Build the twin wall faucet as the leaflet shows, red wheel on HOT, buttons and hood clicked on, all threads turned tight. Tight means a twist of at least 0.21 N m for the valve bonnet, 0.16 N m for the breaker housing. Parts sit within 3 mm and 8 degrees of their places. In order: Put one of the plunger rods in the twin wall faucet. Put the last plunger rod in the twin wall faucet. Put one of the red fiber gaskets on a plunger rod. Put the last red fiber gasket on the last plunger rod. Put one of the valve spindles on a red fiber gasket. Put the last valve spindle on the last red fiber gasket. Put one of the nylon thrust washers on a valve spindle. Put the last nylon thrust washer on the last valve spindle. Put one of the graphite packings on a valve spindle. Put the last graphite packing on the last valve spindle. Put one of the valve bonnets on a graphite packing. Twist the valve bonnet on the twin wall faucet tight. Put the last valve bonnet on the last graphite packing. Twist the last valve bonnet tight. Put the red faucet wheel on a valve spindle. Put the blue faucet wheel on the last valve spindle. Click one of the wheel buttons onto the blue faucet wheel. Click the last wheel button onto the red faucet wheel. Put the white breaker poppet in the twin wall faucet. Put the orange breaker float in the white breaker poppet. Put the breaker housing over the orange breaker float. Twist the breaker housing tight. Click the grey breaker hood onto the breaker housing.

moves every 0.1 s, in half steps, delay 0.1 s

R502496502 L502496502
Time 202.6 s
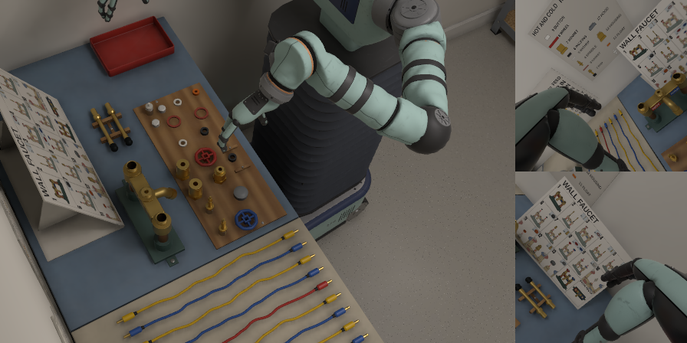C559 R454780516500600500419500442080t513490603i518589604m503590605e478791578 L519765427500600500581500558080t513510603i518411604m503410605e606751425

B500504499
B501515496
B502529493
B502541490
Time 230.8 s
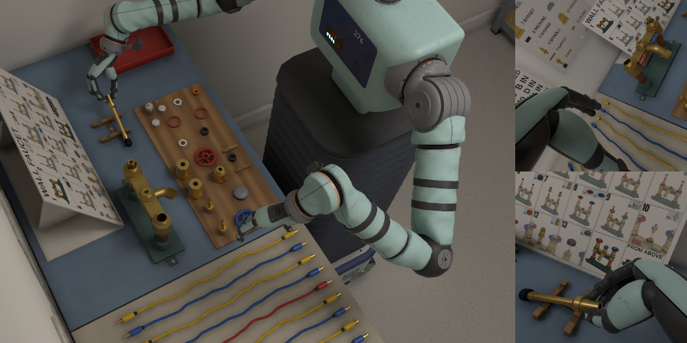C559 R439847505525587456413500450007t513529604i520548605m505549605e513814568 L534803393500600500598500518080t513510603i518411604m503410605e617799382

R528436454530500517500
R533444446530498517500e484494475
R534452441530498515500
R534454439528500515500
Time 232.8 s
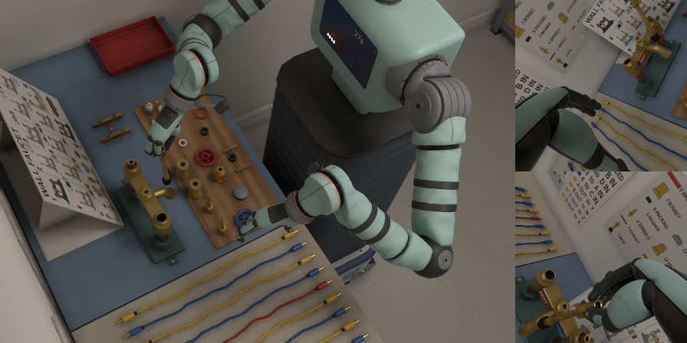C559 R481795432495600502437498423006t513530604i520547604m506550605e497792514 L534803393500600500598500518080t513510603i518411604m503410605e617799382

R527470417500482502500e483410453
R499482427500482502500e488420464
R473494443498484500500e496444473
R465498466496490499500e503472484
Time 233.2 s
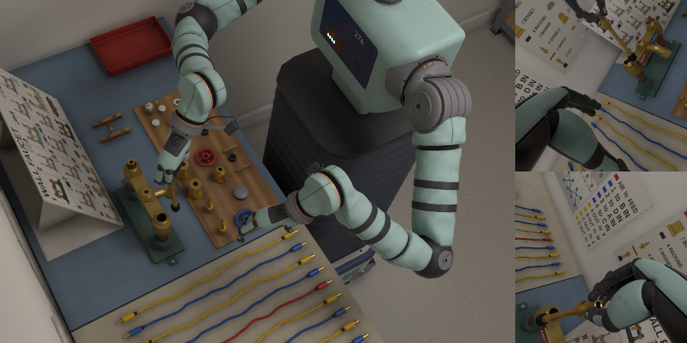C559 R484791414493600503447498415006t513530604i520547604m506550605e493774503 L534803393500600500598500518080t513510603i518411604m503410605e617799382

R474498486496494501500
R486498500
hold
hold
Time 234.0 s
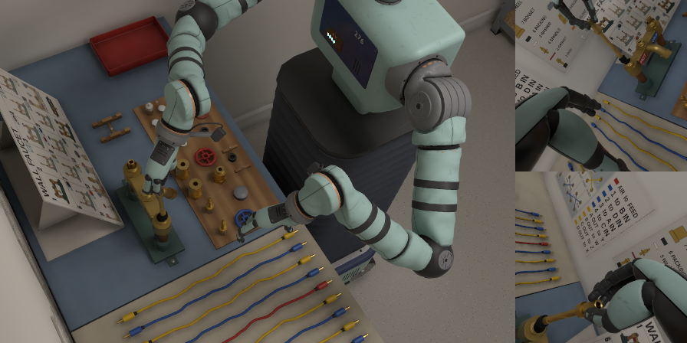C559 R480791410492600501451497413006t512529604i520547604m505549605e494770501 L534803393500600500598500518080t513510603i518411604m503410605e617799382

hold
R501496506
hold
hold
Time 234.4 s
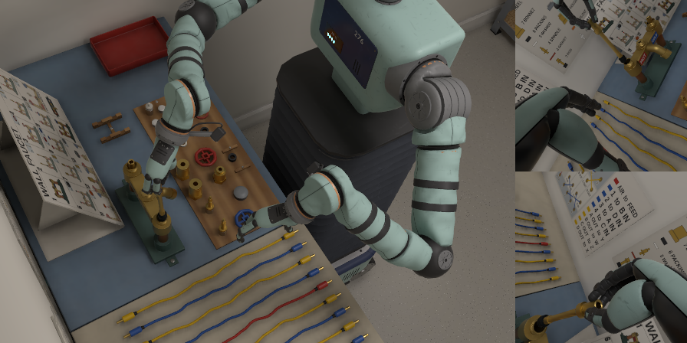C559 R480791410492600501451497413006t512529604i520547604m505549605e494770502 L534803393500600500598500518080t513510603i518411604m503410605e617799382

hold
R504498503502500502500
R508500503501500506500
R509508506499500508500t498511496i500499500
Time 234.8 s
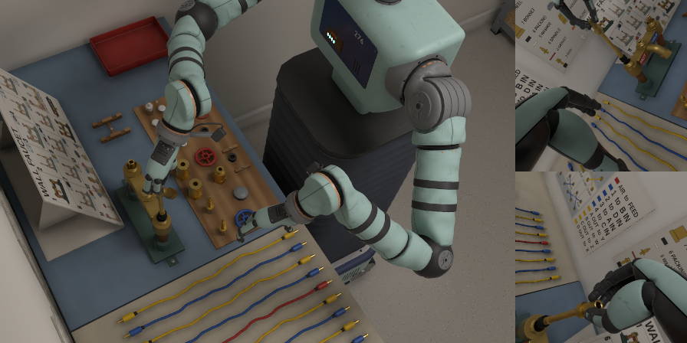C559 R480792410491600501451497413006t512529604i520547604m505549605e494770501 L534803393500600500598500518080t513510603i518411604m503410605e617799382

R507518505499500506500
R503524505
R501532504
R501546504
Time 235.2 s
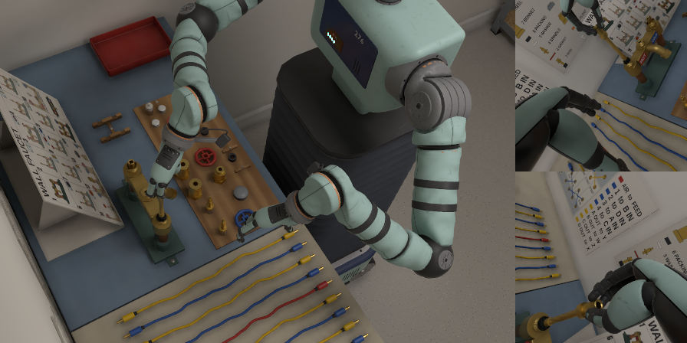C559 R481797411488599501451495413006t512530604i520548604m505549605e494773502 L534803393500600500598500518080t513510603i518411604m503410605e617799382

R502558502
R502564502
R501566504
R501562504500500500500
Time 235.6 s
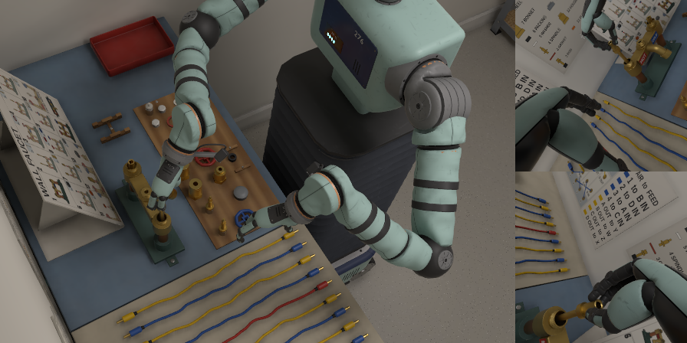C559 R481811411488599501451495413006t512530603i520548604m505549605e496779504 L534803393500600500598500518080t513510603i518411604m503410605e617799382

R501556504
R501540504
R501528504
R502518502
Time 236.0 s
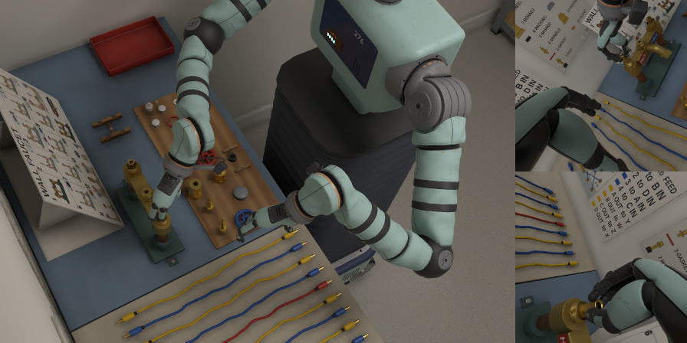C559 R481823411488599502451495413006t511530603i520548604m505549605e498785505 L534803393500600500598500518080t513510603i518411604m503410605e617799382

R502512502
R502504502
hold
hold
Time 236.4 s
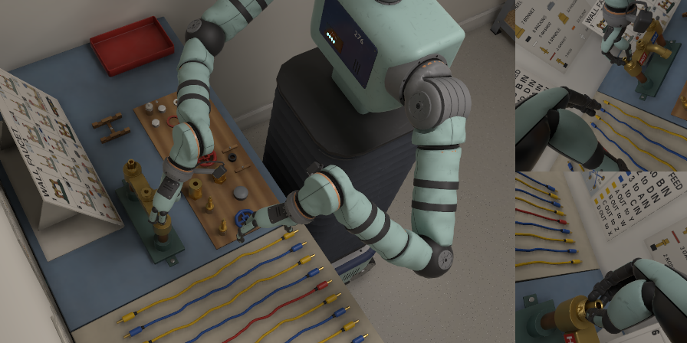C559 R481825411488599501451495413006t511530603i520548604m505550605e499786505 L534803393500600500598500518080t513510603i518411604m503410605e617799382

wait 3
R504494503
hold
Rt500510497
hold
R502496502t500508498m500493497
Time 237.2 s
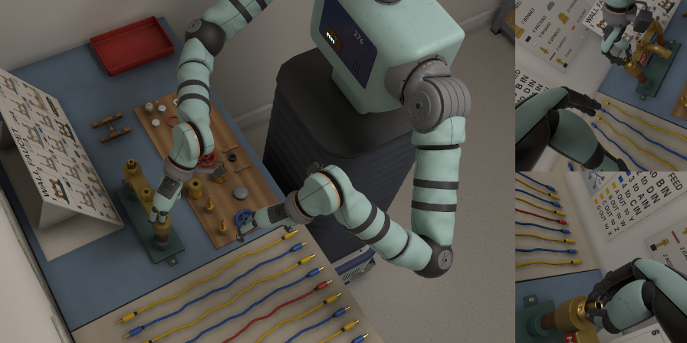C559 R481825411488599501451495413006t511529604i520548604m505550605e499786505 L534803393500600500598500518080t513510603i518411604m503410605e617799382

Rt500503499m500497499
Rt500500499i500501500m500501500
Rt500499500i500502500m500501500
Rt500498500i500503500m500502500
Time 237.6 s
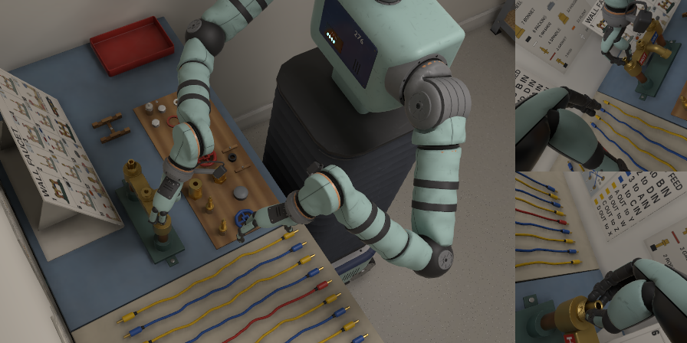C559 R481825411488599501451495413008t511528604i520548604m505551605e499786505 L534803393500600500598500518080t513510603i518411604m503410605e617799382

Rt500498500i500503500m500502500
Rt500495500i500506500m500505499
Rt501496501i500506501m500505500
Rt501496501i500505501
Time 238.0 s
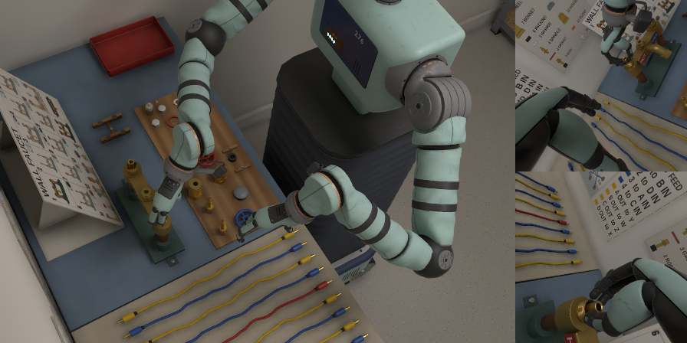C559 R481825411488599501451495413016t511525604i520553604m505555605e499786505 L534803393500600500598500518080t513510603i518411604m503410605e617799382

Rt502498500
R501496504t501499500
R501488504t501499500i500501500
R502478502
R502464502
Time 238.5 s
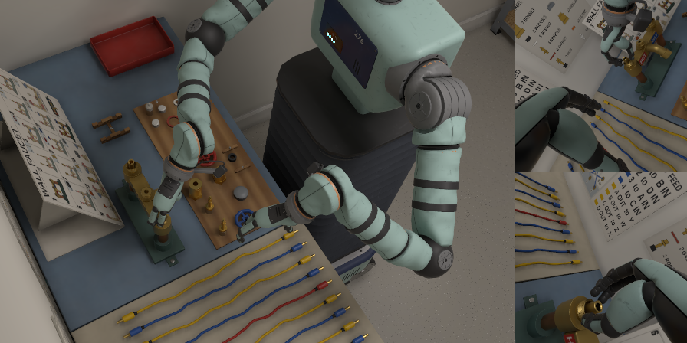C559 R481825411488599501451495413022t512522604i520557605m505557605e499786505 L534803393500600500598500518080t513510603i518411604m503410605e617799382

R502454502
R502460502
R499472504
R499486504
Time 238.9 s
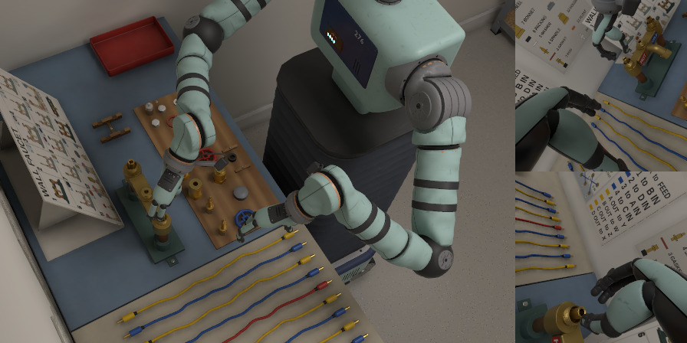C559 R481817410488599501451495413023t513521604i520557605m505557605e497783504 L534803393500600500598500518080t513510603i518411604m503410605e617799382

hold
R502496502
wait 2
Rt500496501i500505501m500497498
Rt500487502i498515502m499486488
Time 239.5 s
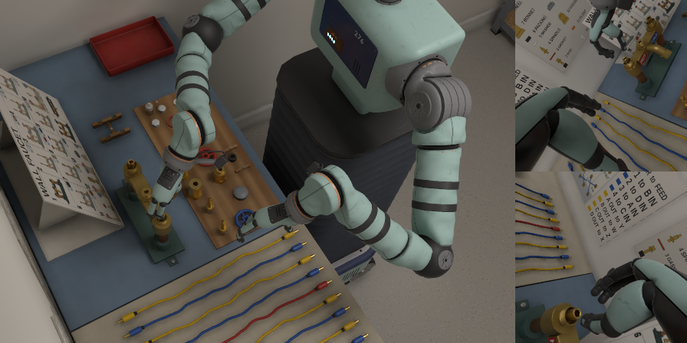C559 R481815410488599501451495413023t513521604i520557605m505557605e497783504 L534803393500600500598500518080t513510603i518411604m503410605e617799382

Rt500476501i497525501m499479472
Rt500473498i494525498m500485468
Rt500480497i495517496m501494471
Ri496508497m501498486
